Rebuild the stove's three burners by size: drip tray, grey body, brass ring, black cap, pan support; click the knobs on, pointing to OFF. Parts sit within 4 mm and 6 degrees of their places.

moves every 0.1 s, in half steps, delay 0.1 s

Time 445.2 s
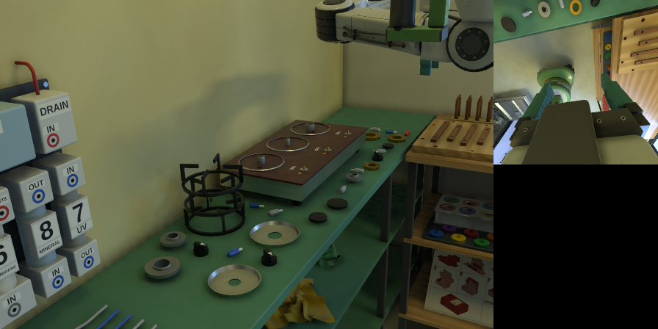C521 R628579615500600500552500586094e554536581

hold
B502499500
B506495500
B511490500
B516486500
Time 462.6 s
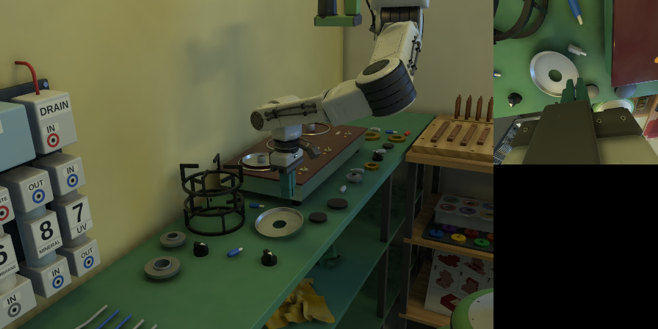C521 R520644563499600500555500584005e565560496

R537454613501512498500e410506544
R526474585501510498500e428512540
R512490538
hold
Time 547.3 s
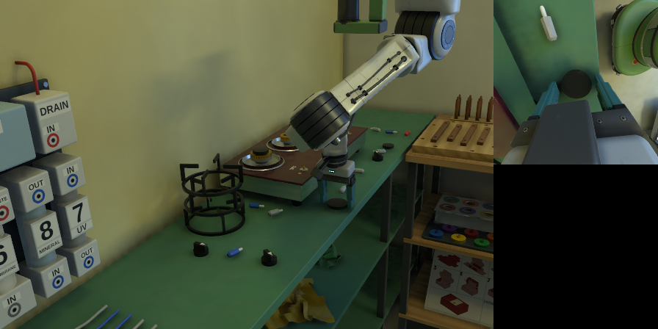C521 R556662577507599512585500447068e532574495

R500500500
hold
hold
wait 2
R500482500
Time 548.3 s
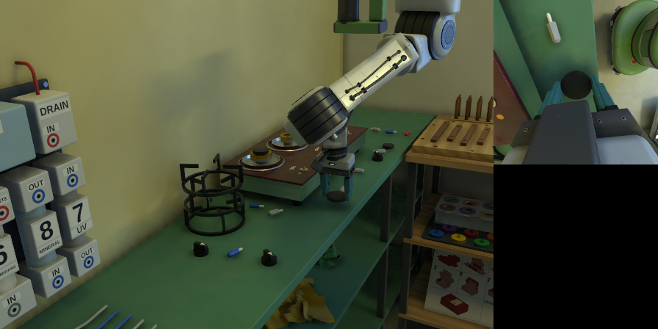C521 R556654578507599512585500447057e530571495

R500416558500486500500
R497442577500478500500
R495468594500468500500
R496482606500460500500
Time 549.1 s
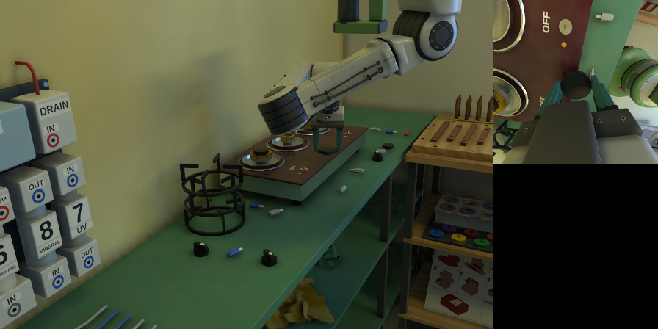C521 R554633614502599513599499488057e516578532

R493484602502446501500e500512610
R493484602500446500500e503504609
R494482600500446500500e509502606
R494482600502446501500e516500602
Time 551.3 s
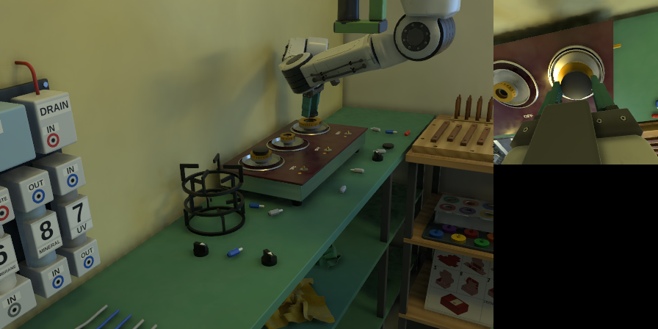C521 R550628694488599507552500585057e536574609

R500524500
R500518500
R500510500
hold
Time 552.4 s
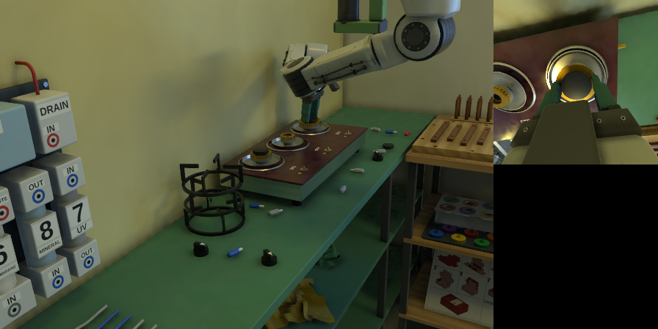C521 R550633693488599507552500585066e537576609

hold
hold
R501484498
R505468498
R523464498500496500500
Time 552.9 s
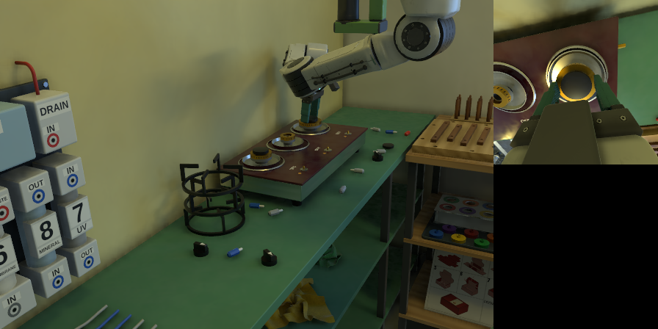C521 R550632693488599507552500585068e537576609

R547472499498490499486
R576488496499476497500
R597506495498462495500e536514527
R604520494496452494500e544520529
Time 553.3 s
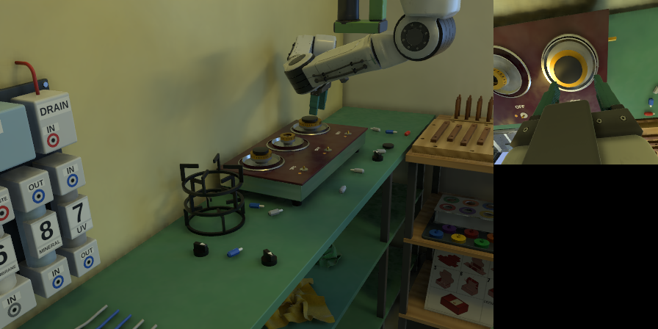C521 R560627693489599506544500590066e539575611

R602524493496448494500e549526527
R600526492499446493500e549532523
R598526493499444493500e551532519
R598528496502444492500e552532517
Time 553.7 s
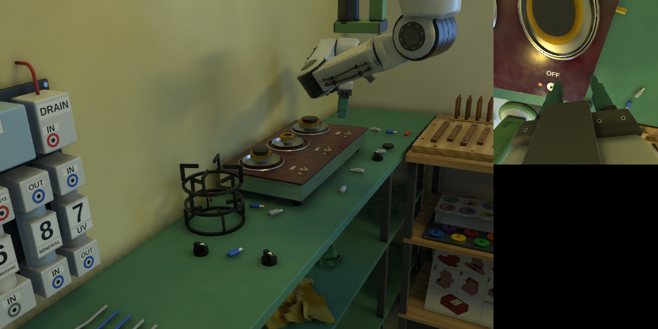C521 R582632691492600501508500600054e549580617

R600532497502446492500
R598542496501450494500
R598552496503456495500
R591562497502468496500
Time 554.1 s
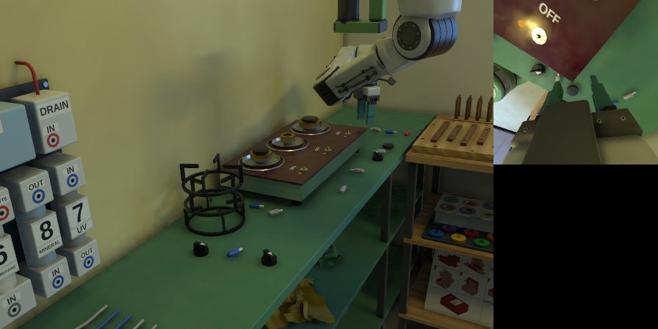C521 R603639691498600499469500595054e561588621

R578566497502480496500
R554554496501490498500
R530536497e519508503
R513516500
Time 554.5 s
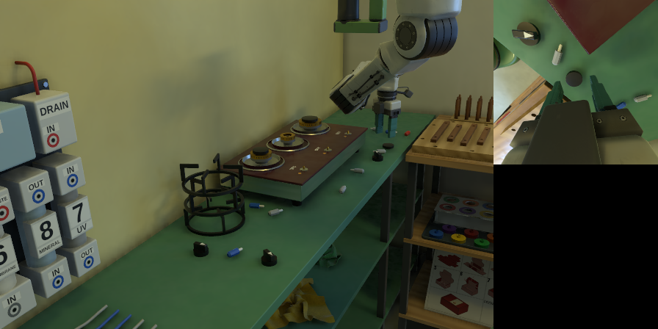C521 R619652690500600499453501588054e573595622

hold
hold
hold
hold
R502514501
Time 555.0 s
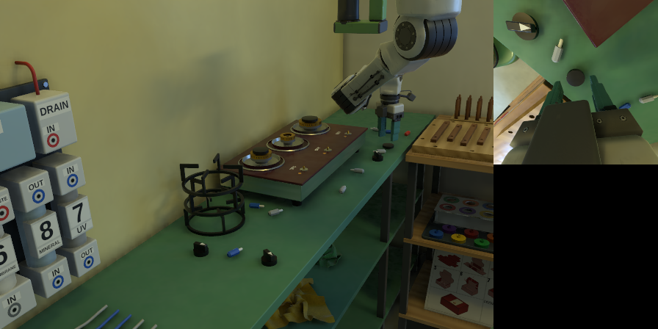C521 R621654690500600500453500588054e573594622

R504528500
R503536499
R500532500500500500475
R500522500
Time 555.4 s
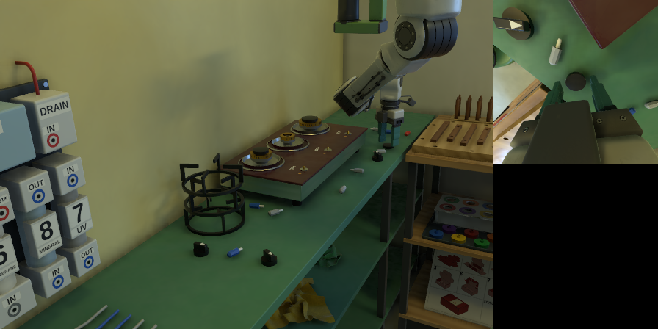C521 R622660690500600500453500588054e575596621

hold
hold
R500500500
hold
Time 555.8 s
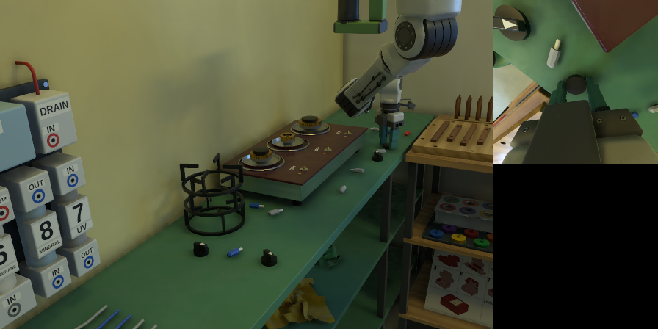C521 R622662690500600500453500588040e576597621

hold
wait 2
R500484500
R498466499
R487436495
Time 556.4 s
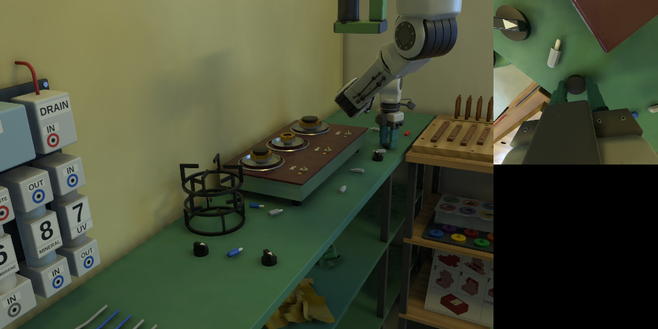C521 R622661690500600500453500588038e575597621

R470414489500502500500e456478498
R446406479500510500500e438476489
R425416471500518500500e426480478
R408436465498526499500
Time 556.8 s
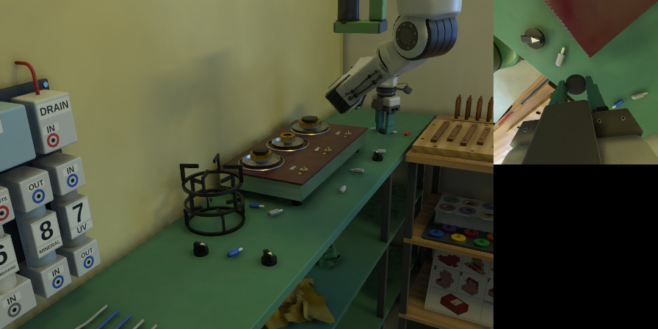C521 R615645687500600501455499590038e567593620

R396454461497532501500
R395466460499538502500e414478452
R396476458500542500500e412466449
R395480460498544499500e420470446
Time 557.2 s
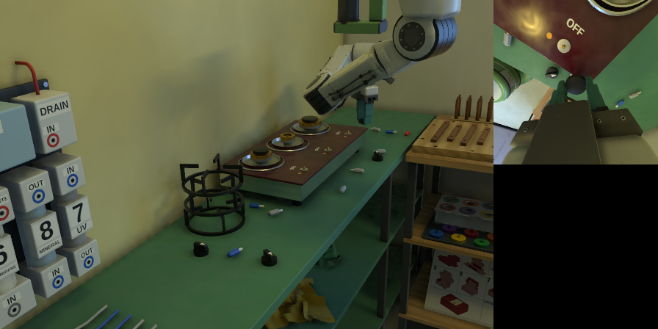C521 R594634680500600501477499597038e549590611

R396480461498544499500e432478443
R398480462497544501500
R396478461499544502500
R396480461500542500500
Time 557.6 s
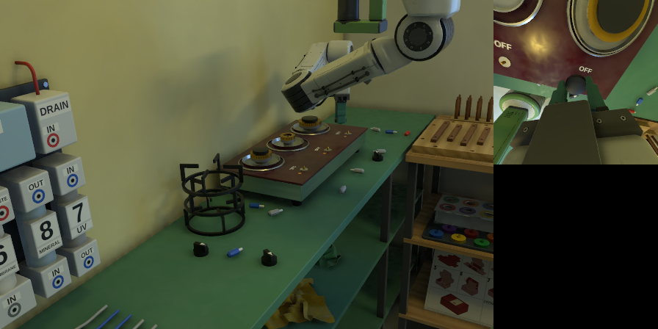C521 R572629671500600500510500600038e533584599

R395480460500540500500
R395486460500538500500e453470438
R393492459500536500500e459472439
R395500460499526502500
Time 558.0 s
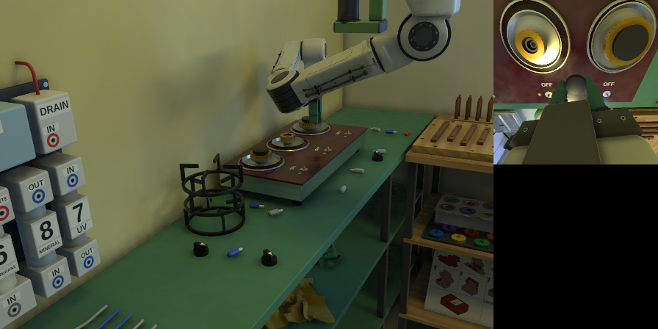C521 R549626663500600501539499592038e523580585

R405510466499518502500
R432514475
R461514485
R483508494500500500500
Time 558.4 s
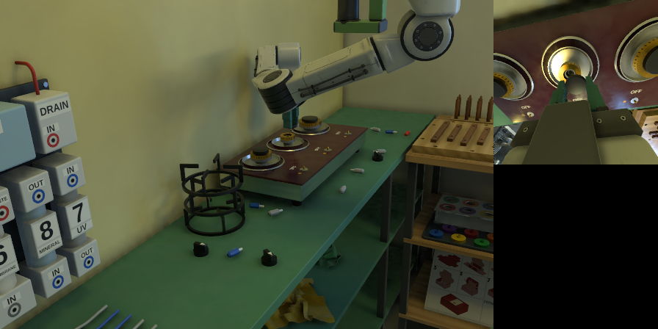C521 R530627656500600500552500585038e518578574

hold
hold
R502500501
hold
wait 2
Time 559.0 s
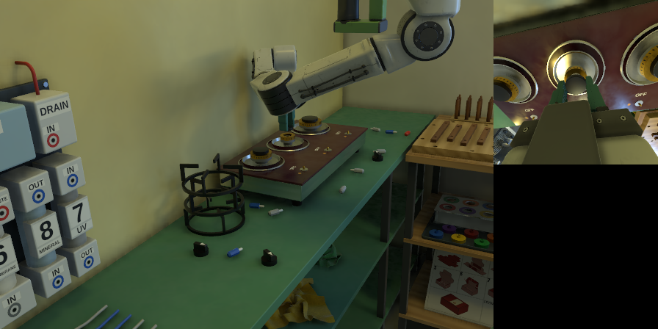C521 R527629655500600500552500585038e518578573

R500510500
R501520498
R501524498
R500520500
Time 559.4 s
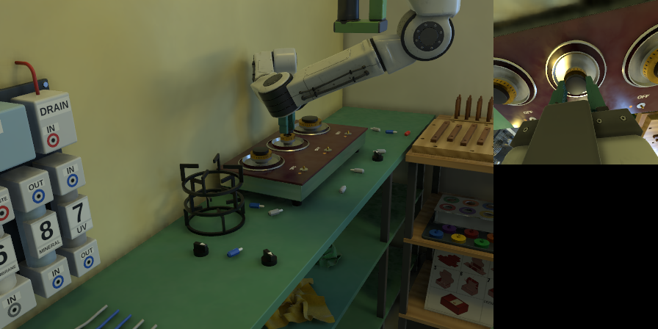C521 R527632654500600500552500585038e518580573

R502512501
R502504501
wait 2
R500502500500500500512
hold
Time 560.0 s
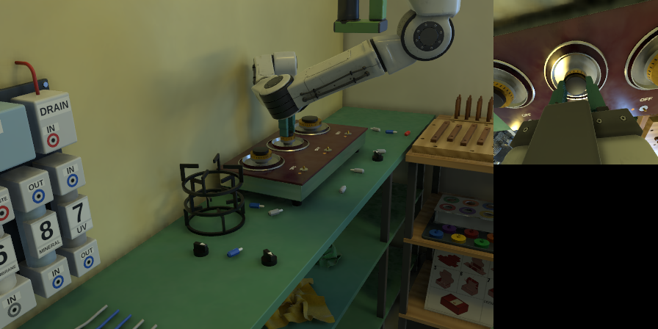C521 R527634655500600500552500585038e519581573

hold
hold
hold
hold
